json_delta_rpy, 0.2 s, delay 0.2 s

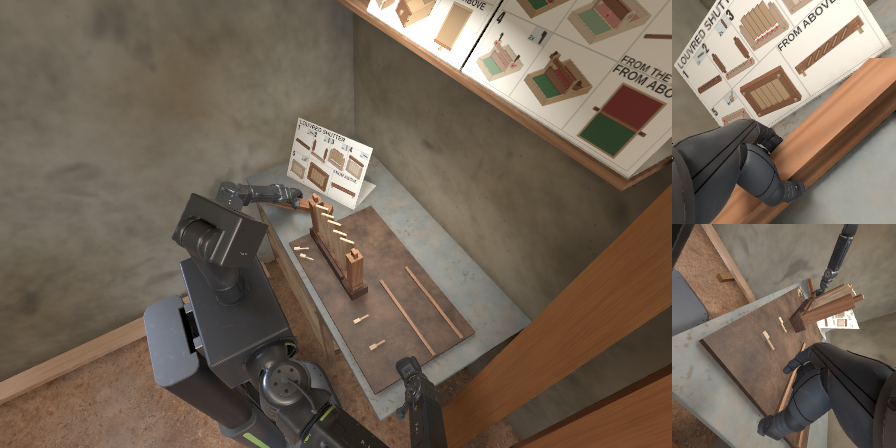R 403 -227 139, 34 -2 -94, -2 100 -3, 42, tips 12 2 105, 13 77 106, 5 36 62, -9 34 56, -18 33 50. L 411 666 42, 5 4 -100, -75 -66 -6, 40, tips 14 -14 104, 17 -66 105, 3 -66 106, -11 -66 102, -23 -74 92. Base. Camera 112 -436 1278, 25 57 -78, 88 -46 -5

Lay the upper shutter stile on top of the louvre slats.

{"left": {"position": {"x": 16.5, "y": -9.8, "z": 39.4}, "rotation": {"roll": 0.2, "pitch": 0.0, "yaw": -2.4}, "grip": 0.31, "thumb": {"thumb_x": -0.9, "thumb_y": 0.0, "thumb_z": 0.2}}}
